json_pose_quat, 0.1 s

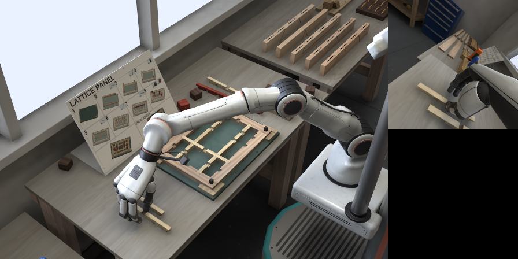R 478 668 22, 0 0 -100, 0 100 0, 24, tips 21 43 177, 34 89 178, 9 89 178, -14 57 94, -31 55 85. Base. Camera -312 1368 1318, 47 -58 -67, -78 -63 0
{"arm": {"position": [0.478, 0.668, 0.022], "rotation": [0.001, 0.001, 1.000, 0.001], "gripper": 0.024, "thumb": [0.021, 0.043, 0.177], "index": [0.034, 0.089, 0.178], "middle": [0.009, 0.089, 0.178], "ring": [-0.014, 0.057, 0.094], "little": [-0.031, 0.055, 0.085]}, "base": [0.000, 0.000, 0.000]}

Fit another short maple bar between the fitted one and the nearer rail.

{"arm": {"position": [0.479, 0.667, 0.027], "rotation": [0.001, 0.001, 1.000, 0.002], "thumb": [0.021, 0.044, 0.177], "ring": [-0.014, 0.057, 0.093], "little": [-0.030, 0.055, 0.085]}}
